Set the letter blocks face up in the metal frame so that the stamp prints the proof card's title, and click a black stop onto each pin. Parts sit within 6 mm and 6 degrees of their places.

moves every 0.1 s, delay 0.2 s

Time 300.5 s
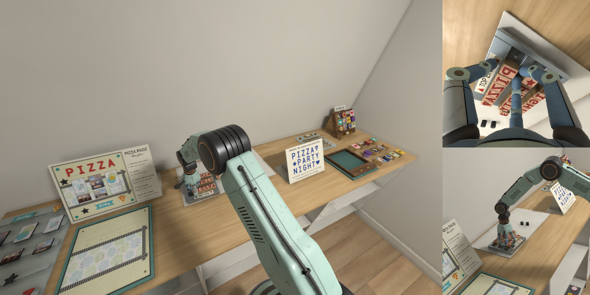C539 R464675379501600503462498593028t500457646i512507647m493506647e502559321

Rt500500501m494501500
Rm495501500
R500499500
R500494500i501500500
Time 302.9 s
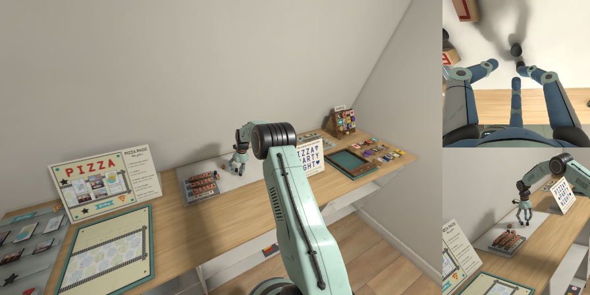C539 R531673412499600500598500479031t500457647i512507646m488507646e538566338

hold
Rt500518500i509506500m490506500
hold
hold
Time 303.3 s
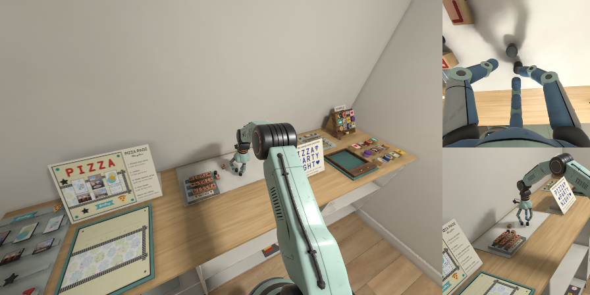C539 R532673412500600500598500478031t500458647i512507646m488507646e538566338

hold
hold
Ri501500500
hold
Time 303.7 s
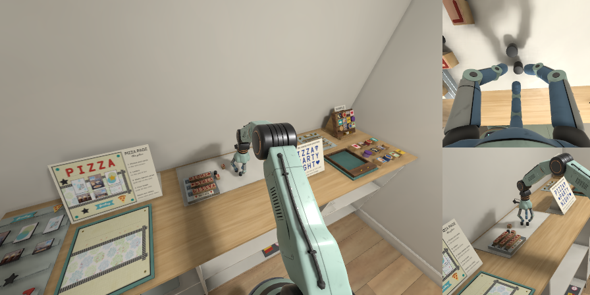C539 R532673412500600500598500478034t500475647i521512646m478513646e538566338

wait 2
R501504500
R501508499
R501513499500501499500
R500515499
R500512499500500500500
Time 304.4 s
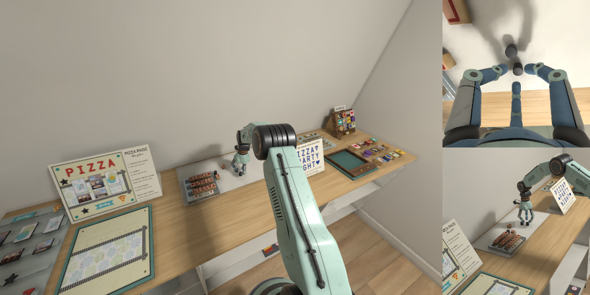C539 R532676412500600500597500478034t500475647i521512646m478513646e538567339

R500507500
hold
hold
hold
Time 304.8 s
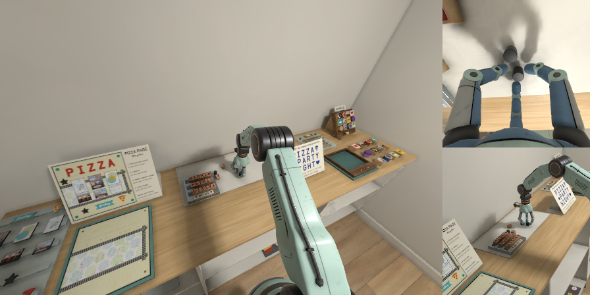C539 R532679412500600500598500478034t500475647i521512646m478513646e538569339

Rt500513500i494496500m507496500
hold
hold
hold
Rt500503500i497499500m502498500
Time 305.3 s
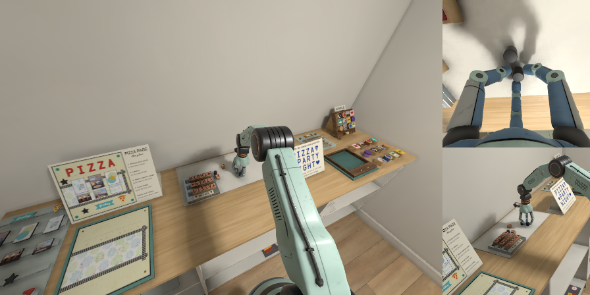C539 R532679412500600500597500478019t500486647i517509647m483510647e538569339

Rt500504499i495498499m503498499
Rt500505498i494498499m505497499
Rt500506497i493497498m506496498
Ri493496497m506496497
Rt500506496i492496496m507496496
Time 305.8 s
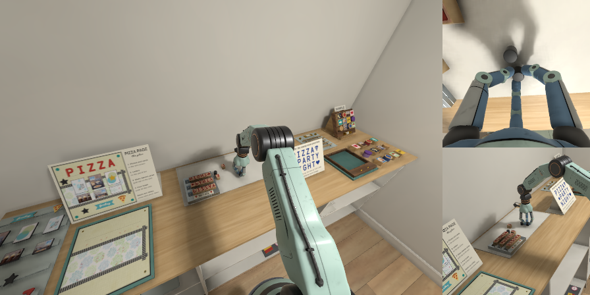C539 R532679412500600500598500478017t500488647i516509648m484509647e538569339

hold
hold
R500494500
R500487500
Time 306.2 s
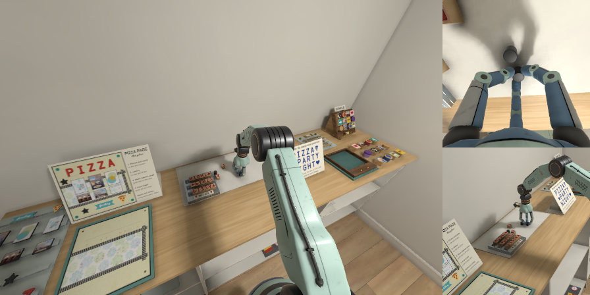C539 R532679412500600500598500478016t500488646i515509647m484509647e538569339

R500481500
R498478499
R491480495500498500500
R481485490500496500500
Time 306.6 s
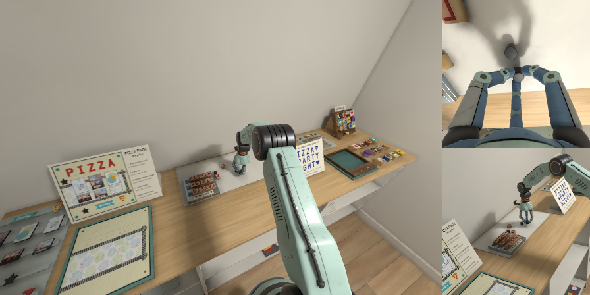C539 R532673412500600500597500478016t500488646i515509647m484509647e538565337

R469491484500493500500
R458494478499490500500
R451497473499489500500
R447499471500488500500
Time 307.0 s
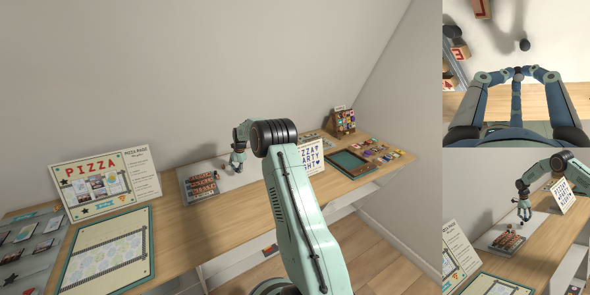C539 R522668406500600500599500485016t500488646i515509647m484509647e531558333

R445500471500487500500
R445500471499488500500
R447500471499488500500
R447500471500488501500
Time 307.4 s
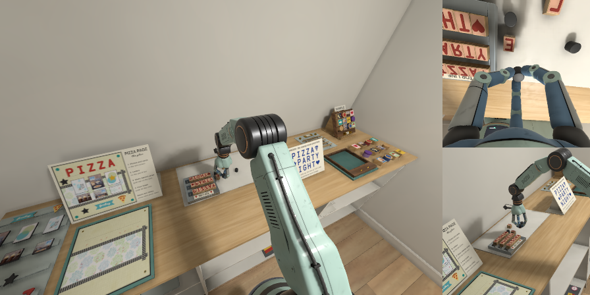C539 R499667394501600500600499504016t500488646i515509647m484509647e520554327

R446500471500488501500
R447500471500488501500
R452500474499489500500
R458501478499490500500
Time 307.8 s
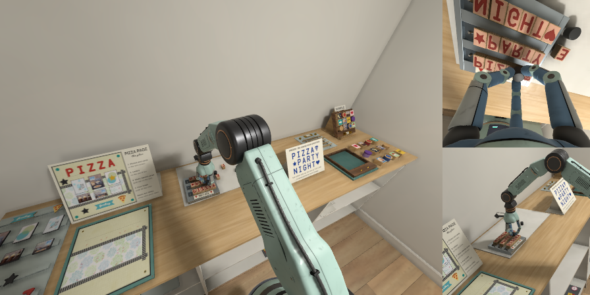C539 R476667382500600500598499522016t500488646i515509647m484509647e509553320

R469501484500493501500
R480501489500496501500
R491500494
R497500498500499500500
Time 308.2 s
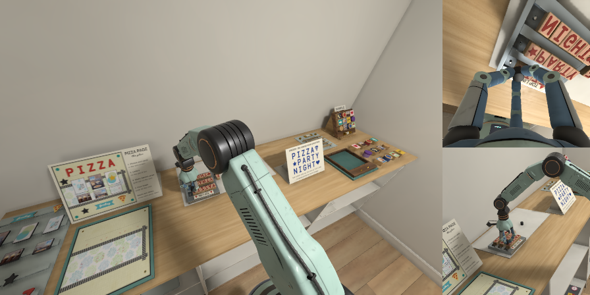C539 R460667374500600500594499534016t500488646i515509647m484509647e502555317

hold
hold
hold
hold
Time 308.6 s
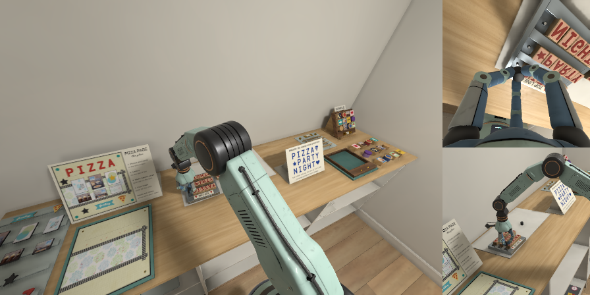C539 R458667373500600500594500535016t500488646i515509647m484509647e501555317

hold
R499501499501500499500
R498503498503500497500
R497504498504500496500
R497505499
R499505500
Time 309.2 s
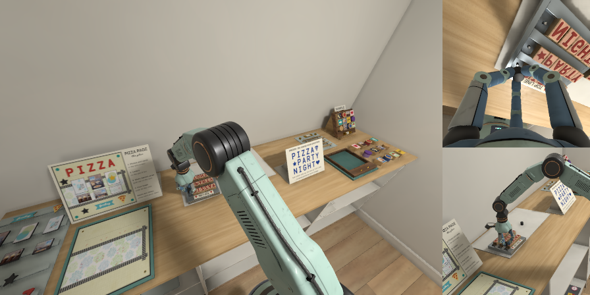C539 R457668372504600504594495535016t500488646i515509647m484509647e499555316

R500505500
R500505500
R500505500
R500505500
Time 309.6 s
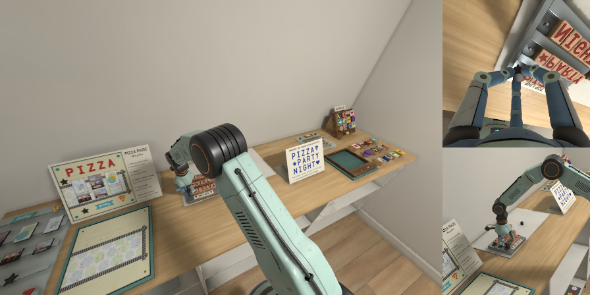C539 R457671372504600504594494535016t500488646i515509647m484509647e499556316

R501505500
R501504500
R501503500
R502501501
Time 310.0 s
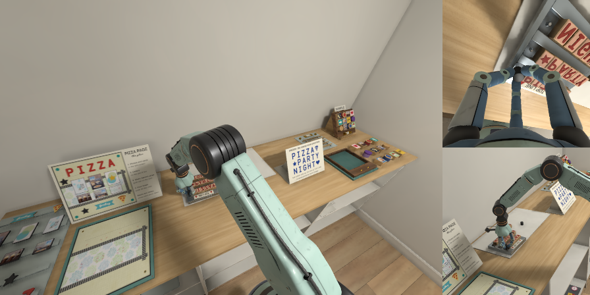C539 R457673372504600504594494535016t500488646i515509647m484509647e498557317

R503500501
R503500501
R502500501
hold
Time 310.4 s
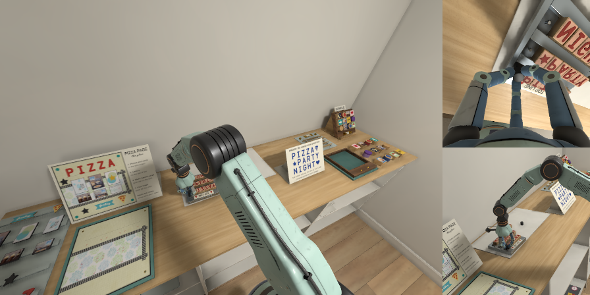C539 R458673373504600504594494535016t500488646i515509647m484509647e499557317

R499500500
R498501499
R498502499
R499502500
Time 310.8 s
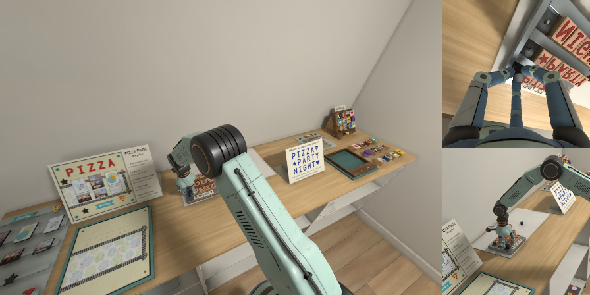C539 R458673373504600504594494535016t500488646i515509647m484509647e499557317

R500504500
R500505500
R500506500
R500506500
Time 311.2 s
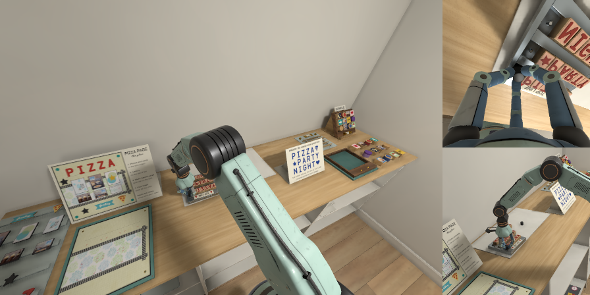C539 R458675373504600504594494535016t500489646i515509647m484509647e498558317

R500506500
hold
R501503500t500499502i500498500m502499500
R501501500t500499503i500498499
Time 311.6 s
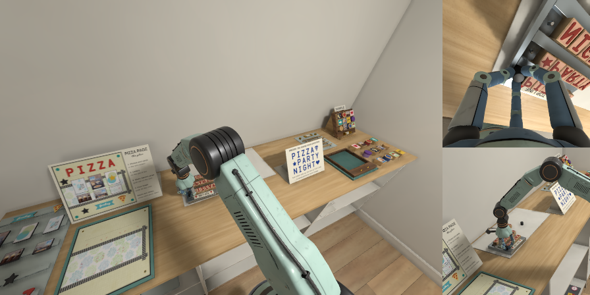C539 R458676373504600504594494535016t500489646i515510647m484509647e498559318

Rt500499503i499497499m503498500
R500501500t500501500i498497498m505498499
Rt500503498i496497498m506498498
Rt500504496i495497497m506498497
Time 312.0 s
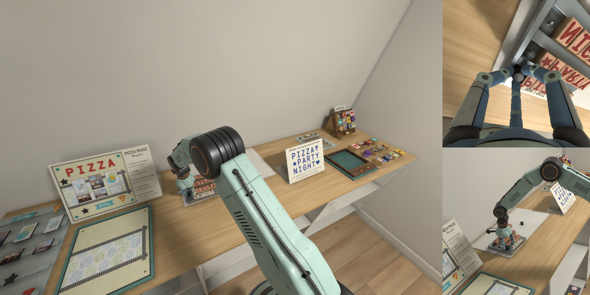C539 R458675373504600504594494535017t500487649i517508647m484509647e498559318

Rt500490500i502501500m498501500
Rt500484500i504502500m496502500
Rt500482501i505503501m494503501
Rt500497501i503502501m497502501
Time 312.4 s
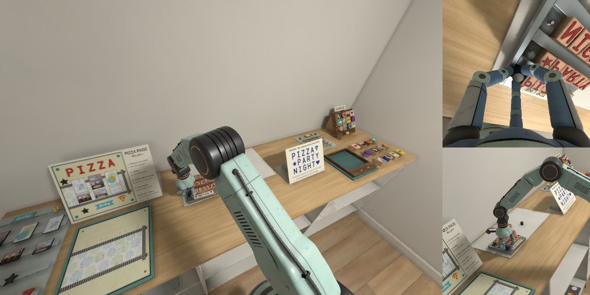C539 R458676373504600504594494535025t500479648i518509646m483509647e498559318

Rt500507500i499500500m500501500
Rt500510500m503499500
Rt500506499m504498499
Rt500503499m502499499
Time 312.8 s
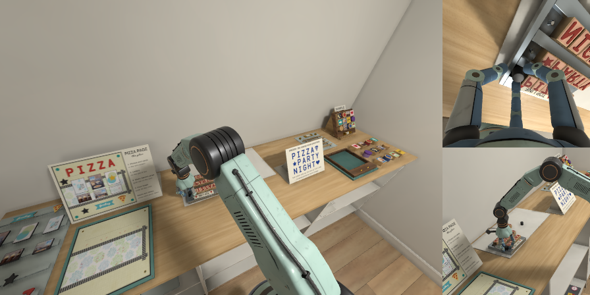C539 R458676373504600504594494535028t500478648i519510647m481511648e498559318

Rt500502499i499500500m500500499
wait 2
R501494500497500502500
R501489500495500505500t500501500
R500488501
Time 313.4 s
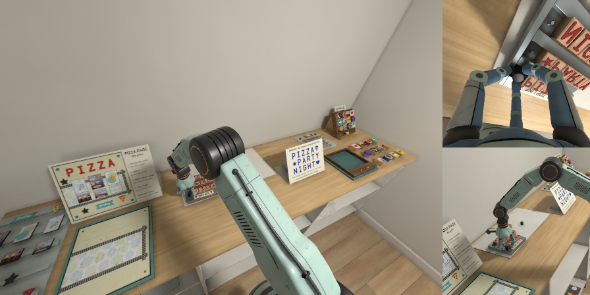C539 R458676373504600504594494535024t500482647i518510647m482510646e498559318

R500490501499500502500
R499494500
hold
R500500500
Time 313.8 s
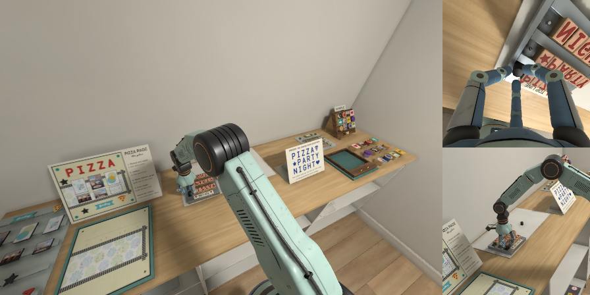C539 R458671373499600500594501535023t500483647i518510647m482510646e501556318

hold
hold
R501500500t500506500i495498500m504498500
hold
R502500501t500506499i495497500m504498500
